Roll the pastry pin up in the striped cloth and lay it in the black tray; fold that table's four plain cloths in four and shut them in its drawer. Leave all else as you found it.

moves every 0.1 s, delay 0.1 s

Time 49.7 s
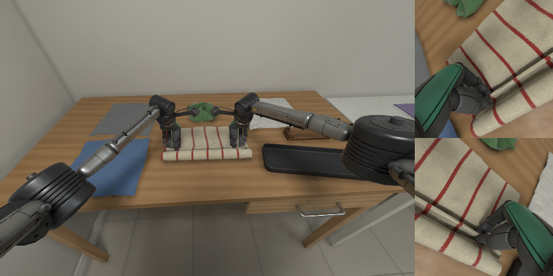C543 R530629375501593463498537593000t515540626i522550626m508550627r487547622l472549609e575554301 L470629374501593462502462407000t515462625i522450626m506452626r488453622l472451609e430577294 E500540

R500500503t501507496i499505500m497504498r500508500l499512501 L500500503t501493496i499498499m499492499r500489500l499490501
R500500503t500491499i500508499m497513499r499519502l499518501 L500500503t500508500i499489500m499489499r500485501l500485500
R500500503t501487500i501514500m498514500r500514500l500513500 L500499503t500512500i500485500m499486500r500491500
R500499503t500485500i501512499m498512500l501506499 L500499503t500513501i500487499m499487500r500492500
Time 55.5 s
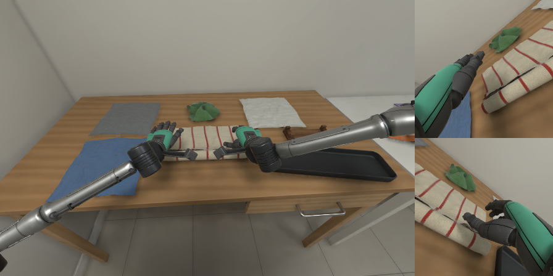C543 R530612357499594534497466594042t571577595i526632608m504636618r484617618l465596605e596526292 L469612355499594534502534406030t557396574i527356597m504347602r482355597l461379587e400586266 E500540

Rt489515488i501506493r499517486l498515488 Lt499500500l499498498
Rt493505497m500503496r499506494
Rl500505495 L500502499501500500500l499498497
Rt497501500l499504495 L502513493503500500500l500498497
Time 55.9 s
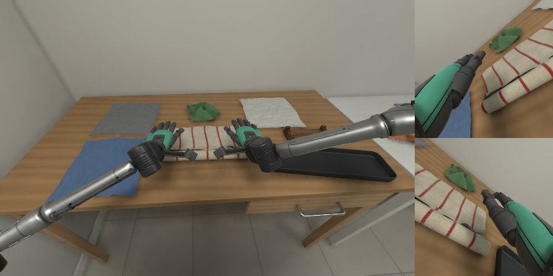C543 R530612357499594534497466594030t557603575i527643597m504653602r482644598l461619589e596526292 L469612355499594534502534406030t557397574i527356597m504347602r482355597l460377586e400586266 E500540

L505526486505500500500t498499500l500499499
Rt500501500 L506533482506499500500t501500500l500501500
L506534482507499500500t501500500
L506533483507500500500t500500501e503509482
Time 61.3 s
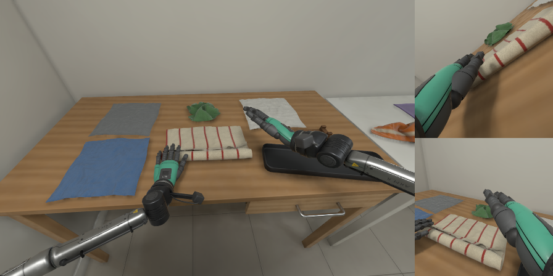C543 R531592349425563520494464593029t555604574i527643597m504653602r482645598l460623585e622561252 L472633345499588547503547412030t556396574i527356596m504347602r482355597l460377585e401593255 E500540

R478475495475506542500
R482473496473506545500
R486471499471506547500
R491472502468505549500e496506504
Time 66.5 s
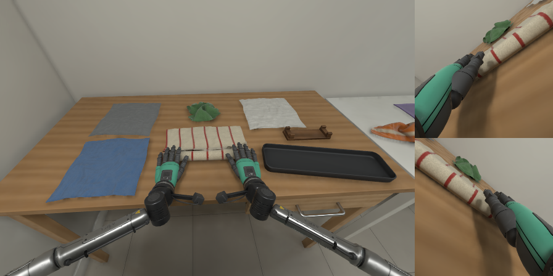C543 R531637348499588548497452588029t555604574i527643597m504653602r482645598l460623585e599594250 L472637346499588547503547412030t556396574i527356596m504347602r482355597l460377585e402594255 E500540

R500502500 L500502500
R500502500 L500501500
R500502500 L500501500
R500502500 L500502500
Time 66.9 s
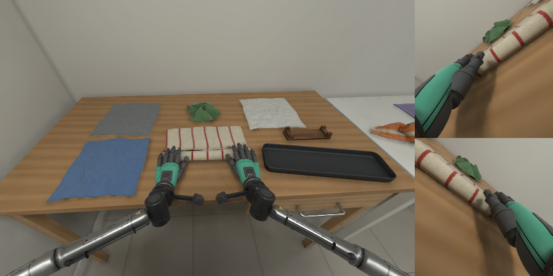C543 R531638348499588548497452588029t555604574i527643597m504653602r482645598l460623585e599594250 L472637346499588547503547412030t556396574i527356596m504347602r482355597l460377585e403594254 E500540

R500502500 L500502500
R500502500 L500502500
R500502500
R500502500 L501501500
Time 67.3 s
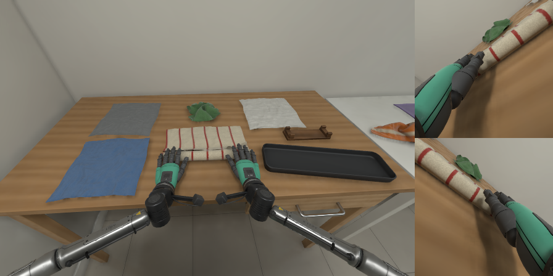C543 R531639348499588548497452588029t555604574i527643597m504653602r482645598l460623585e598595250 L472638346499588547503547412030t556396574i527356596m504347602r482355597l460377585e403594254 E500540

hold
L500501499
hold
L500500500
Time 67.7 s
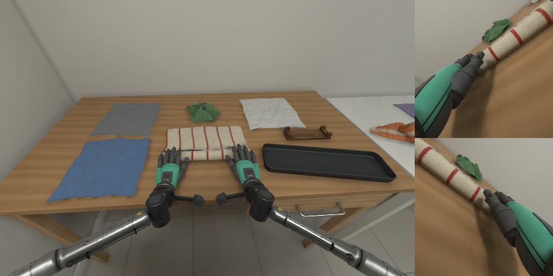C543 R531639348499588548497452588029t555604574i527643597m504653602r482645598l460623585e598595250 L472639346499588547503547412030t556396574i527356596m504347602r482355597l460377585e403594254 E500540

hold
R500501500 L500501500
R500502500
R500503499 L500502500
R500503499 L500502500
R500503500 L500502500
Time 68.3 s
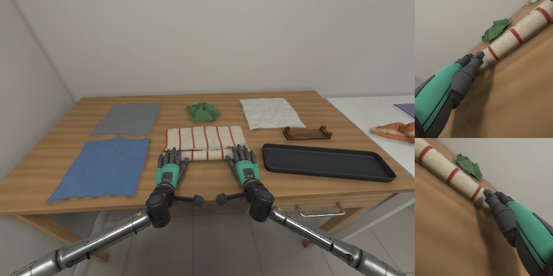C543 R531640348499588548497452588029t555604574i527643596m504653602r482645598l460623585e598595250 L472639346499588547503547412030t556396574i527356596m504347602r482355597l460377585e403595254 E500540

R500503500 L500502500
L500503500i500501501
R500502500i500499502
R500502500i500498503 Li499502503
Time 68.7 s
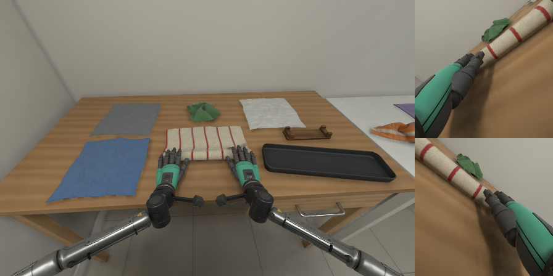C543 R531641348499588548497452588030t555604574i527645595m504653602r482645597l460623585e598595250 L472640347499588548503548412030t556396574i527355595m504347602r482355597l460377585e403595254 E500540

Li499503503r500501501
Ri500496504 Li499503504
Ri500496505 Li500504504
Lr500501501
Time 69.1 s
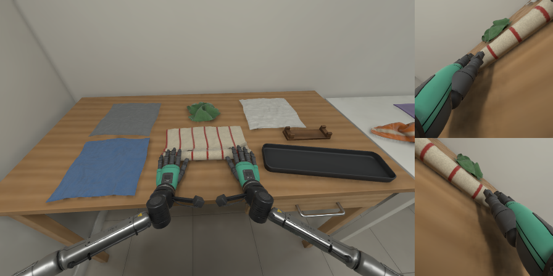C543 R531641348499588548497452588030t555604574i527645595m504653602r482645597l460623585e598595250 L472640347499588548503548412030t556396574i527355595m504347602r482355597l460377585e403595254 E500540

Ri499496505 Lr501501502
Ri499495506 Li500504504
hold
Ri500495506
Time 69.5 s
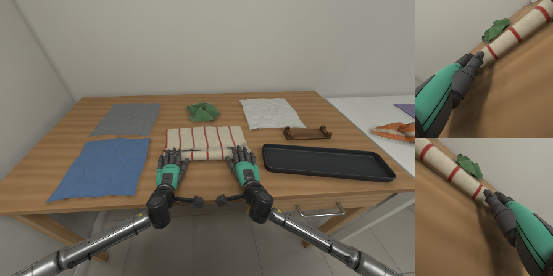C543 R531641348498588548497452587030t555604574i527645595m504653602r482645597l460623585e598595250 L472640347499588548503548412030t556396574i527356596m504347602r482355597l460377585e403595254 E500540

Li499504505
Ri500495506
hold
hold
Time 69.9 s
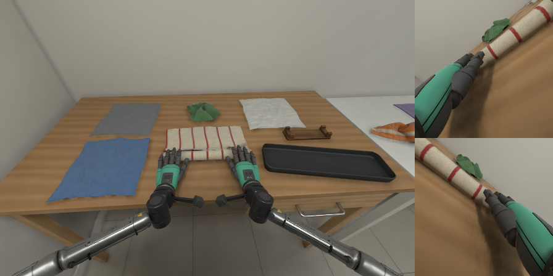C543 R531641348498587549497451587030t555604574i527645596m504653602r482645597l460623585e598595250 L472640347499588548503548412030t556396574i527356596m504347602r482355597l460377585e403595254 E500540

Ri500494506 Lr500502501
Ri500493506
Ri500494505
Li499505505
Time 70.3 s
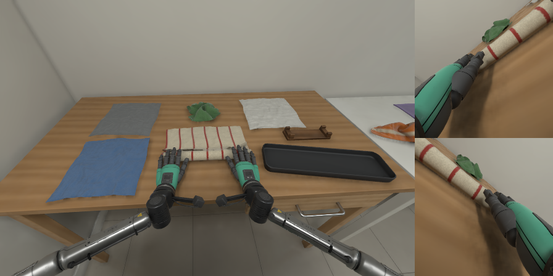C543 R531641348498587549497451587029t555604574i527644596m504653602r482645597l460623585e598595250 L472640347499588548503548413030t556396574i527356596m504347602r482355597l460377585e403595254 E500540

Ri500496505
Ri500496504 Li500505505
Ri500496505
Ri500494506 Li500505506
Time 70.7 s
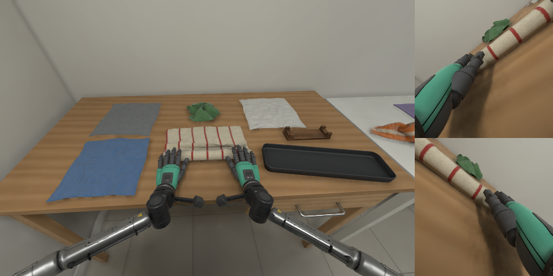C543 R531641348498587548497451587030t555604574i527644595m504653602r482645597l460623585e598595250 L472640347499588548503548413029t556396574i526357596m504347602r482356597l460377585e403595254 E500540

Lr501500501
Ri500494507
Ri500495506
hold
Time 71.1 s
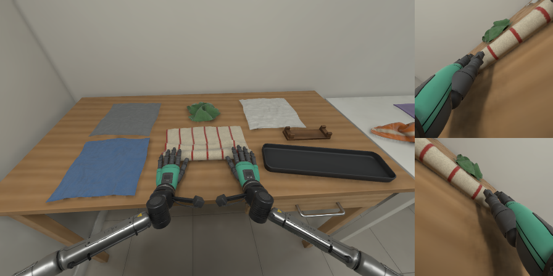C543 R531641348498587549497451587030t555604574i527644596m504653602r482645597l460623585e598595250 L472640347499587548503548413030t556396574i527356597m504347602r483355598l460377585e403595254 E500540

Ri500494507
R500502501 Lr500501501
R500502502 L500502502
R500503504 L500502504
R500503505 L499502505
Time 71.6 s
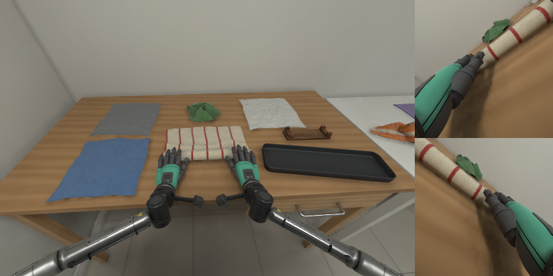C543 R531641349498587549497451587029t555604574i527644597m504653602r482645597l460623585e597595250 L472640347499588548503548413029t556396574i526357597m504347602r483356598l460377585e404595255 E500540

R500502507 L499502506
R500502508 L499502508r500499500
R500502509i500494506 L499502509i500505505
R500502509 L499501509
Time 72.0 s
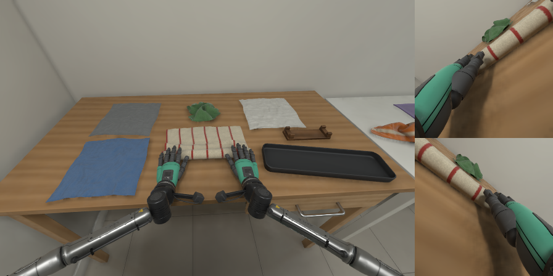C543 R531641352498587548497451587029t555604574i527643598m504653602r482645597l460623585e596596252 L472640350499588548503548412029t556396574i527357598m504347602r483355598l460377585e405595256 E500540

R500502509 L499501509i500504504
R500502508i500496504 L499502509i500503503r500500499
R500502508i500497503 L500502509i500502502
R500502509 L500501509r500500499
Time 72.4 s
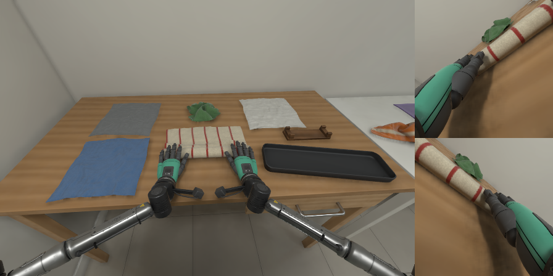C543 R530641355498588548497452588028t555604574i527641599m504653602r482645597l460623585e595596254 L472640354499588548503548412028t556396574i527359599m504347602r483355597l460377585e406595258 E500540

R500501509i500498502 L499501509i500501501
R500501509i500499502 L499501509
R500501509i500500501 L499501509i500499500
R499501509 L500500508
